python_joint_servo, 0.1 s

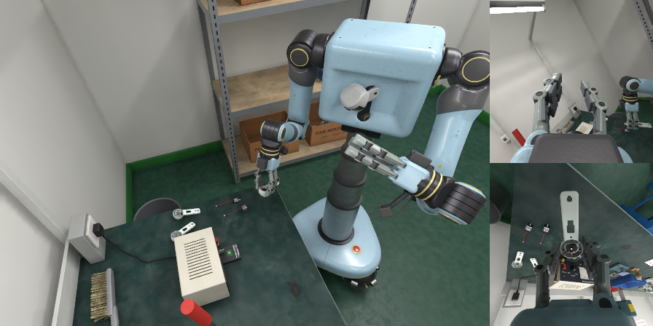R joints -5 2 136 1 -109 13, 362 -249 129, 34 -1 -94, 19 98 6, 39. L joints 35 0 104 105 -79 -78, 466 24 525, -5 -95 30, -83 -13 -54, 35. Torso joints 460. Camera 967 66 942, -60 -38 -70, -47 88 -8
right.servo_j([-0.084, 0.039, 2.373, 0.026, -1.905, 0.224])
right.gripper.move(0.039)
left.servo_j([0.614, 0.004, 1.823, 1.826, -1.379, -1.361])
left.gripper.move(0.035)
torso.move(0.460)

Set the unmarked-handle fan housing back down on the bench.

right.servo_j([-0.108, -0.003, 2.333, -0.086, -1.878, 0.314])
right.gripper.move(0.029)
